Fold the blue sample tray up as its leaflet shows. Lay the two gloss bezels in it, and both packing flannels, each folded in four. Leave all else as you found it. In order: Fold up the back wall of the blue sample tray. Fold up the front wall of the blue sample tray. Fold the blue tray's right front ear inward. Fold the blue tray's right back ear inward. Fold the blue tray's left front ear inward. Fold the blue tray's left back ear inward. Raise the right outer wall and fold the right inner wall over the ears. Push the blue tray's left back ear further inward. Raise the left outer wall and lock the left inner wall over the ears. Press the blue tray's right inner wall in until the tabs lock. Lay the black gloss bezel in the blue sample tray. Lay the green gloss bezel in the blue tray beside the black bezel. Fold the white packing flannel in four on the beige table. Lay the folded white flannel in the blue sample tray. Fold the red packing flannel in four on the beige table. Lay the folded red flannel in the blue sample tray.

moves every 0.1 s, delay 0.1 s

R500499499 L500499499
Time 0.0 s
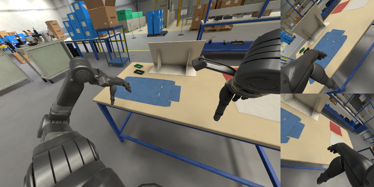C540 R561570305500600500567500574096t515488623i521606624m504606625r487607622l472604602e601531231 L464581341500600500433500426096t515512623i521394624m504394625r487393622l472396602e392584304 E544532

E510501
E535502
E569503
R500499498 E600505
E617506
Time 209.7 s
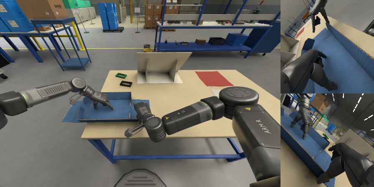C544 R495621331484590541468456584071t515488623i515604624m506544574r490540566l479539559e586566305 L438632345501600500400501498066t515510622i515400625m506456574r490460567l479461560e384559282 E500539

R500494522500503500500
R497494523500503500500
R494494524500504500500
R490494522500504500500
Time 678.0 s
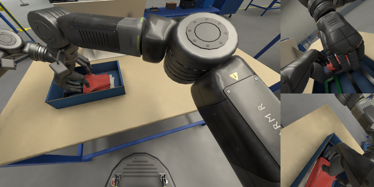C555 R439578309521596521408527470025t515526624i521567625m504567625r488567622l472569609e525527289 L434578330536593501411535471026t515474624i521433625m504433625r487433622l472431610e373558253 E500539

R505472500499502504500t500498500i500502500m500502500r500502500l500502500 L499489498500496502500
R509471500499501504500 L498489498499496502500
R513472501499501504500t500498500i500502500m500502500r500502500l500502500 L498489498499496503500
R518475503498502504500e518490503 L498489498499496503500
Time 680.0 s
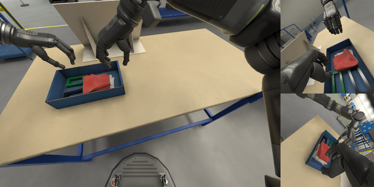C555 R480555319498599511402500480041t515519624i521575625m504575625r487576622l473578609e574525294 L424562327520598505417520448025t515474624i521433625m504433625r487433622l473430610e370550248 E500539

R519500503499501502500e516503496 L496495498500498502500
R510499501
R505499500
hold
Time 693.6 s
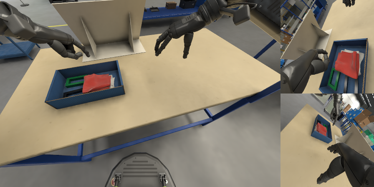C555 R531558338493599507401492508096t515488623i521605624m504606626r487607621l472604602e607534280 L433557324490599504454499411000t533422595i529390621m506460564r490462559l478463555e373541254 E500539

L471492490502509493500
L470494491502510493500
L470496491501510493500
L475497493501508495500
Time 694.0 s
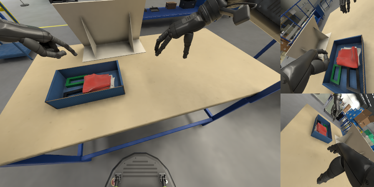C555 R531558338493599507401492508096t515488623i521605624m504606626r487607621l472604602e607534280 L422554320500600507444506418000t533422595i529390621m506460564r490462559l478463555e368544242 E500539

L482498494501506496500
L491498496
hold
hold
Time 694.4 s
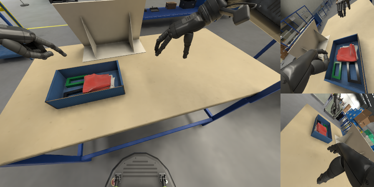C555 R531558338493600507401493508096t515488623i521605624m504606626r487607621l472604602e607534281 L415554318507599508437511423000t533422595i529390621m506460564r490462559l478463555e366546236 E500539

hold
hold
L501499499
hold
L502499499
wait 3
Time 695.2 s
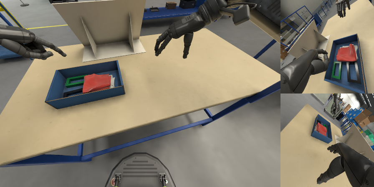C555 R531558338493600507401493508096t515488623i521605624m504606626r487607621l472604602e607534281 L415554318507599508437510423000t533422595i529390621m506460564r490462559l478463555e366546236 E500539

hold
Lt500506508i499501501m500501504r500500501
Lt497527523i496502501m500500523r500504511l500502504
Lt490561531i494503502m499474552r499493542l501502527
Lt487575520i494503502m499441553r497458560l498479550
Lt486560505m499443533r497432546l491441544
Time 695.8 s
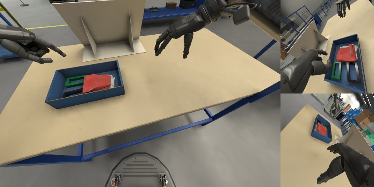C555 R531558338493600507401493508096t515488623i521605624m504606626r487607621l472604602e607534281 L415554318507599508437510423010t530450619i525392623m505458593r490467576l479466564e366546236 E500539

Lt491534496m500464508l493438520
Lt495514497m500482500r501475501l497456496
Lr500488498l501485494
Ll501493496
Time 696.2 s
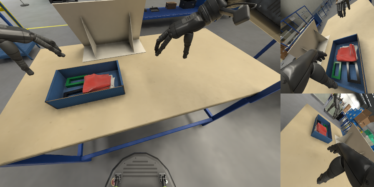C555 R531558338493600507401493508096t515488623i521605624m504606626r487607621l472604602e607534280 L415554318507599508437510423096t516510624i521394624m504399626r488401623l471403606e366546236 E500539

L499499499t500501500
L492497495500499500500
L483496491500497500500l499496498
L475494487501496500500
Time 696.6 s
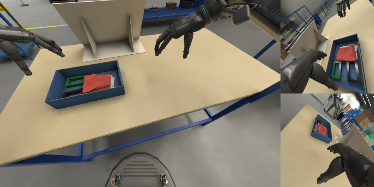C555 R531558338493600507401492508096t515488623i521605624m504606626r487607621l472604602e607534280 L414554318507599508437510423096t515512623i521394624m504394625r487394622l473399604e366546236 E500539

L471494485501495499500
L469494483501495499500
L469495483500495499500
L469496483501495500500
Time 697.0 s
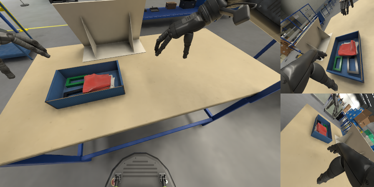C555 R531558338493600507401492508096t515488623i521605624m504606626r487607621l472604602e607534281 L403552313507599510442512419096t515512623i521394624m504393625r487394622l472396602e364547227 E500539

L469497482501495500500
L469498481501495500500
L471498482500495500500
L476498485500496500500
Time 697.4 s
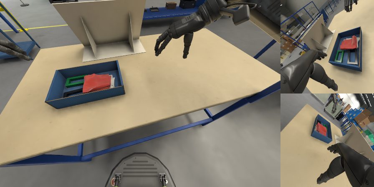C555 R531558338493600507401493508096t515488623i521605624m504606626r487607621l472604602e607534281 L391551306507599511448513416096t515512623i521394624m504393625r487394622l472395602e363548217 E500539

L482498488500497500500
L491499493
hold
L501499499
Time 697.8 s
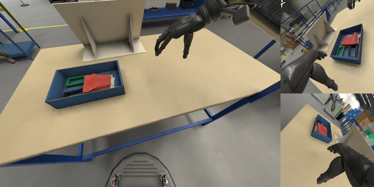C555 R531558338493600507401493508096t515488623i521605624m504606626r487607621l472604602e607534281 L383551302507599512452514413096t515512623i521394624m504393625r487394622l472395602e364548212 E500539

hold
hold
hold
hold
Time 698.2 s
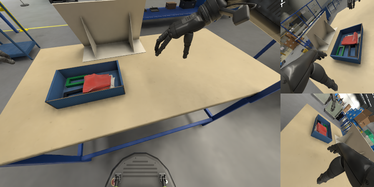C555 R531558338493600507401493508096t515488623i521605624m504606626r487607621l472604602e607534281 L383551302507599511452513413096t515512623i521394624m504393625r487394622l472395602e364548211 E500539

hold
hold
hold
hold
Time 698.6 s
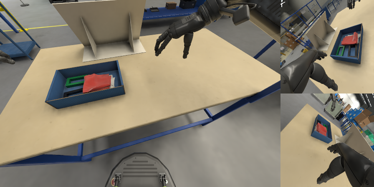C555 R531558338493600507401493508096t515488623i521605624m504606626r487607621l472604602e607534281 L383551302507599511452513414096t515512623i521394624m504393625r487394622l472395602e364548212 E500539

done
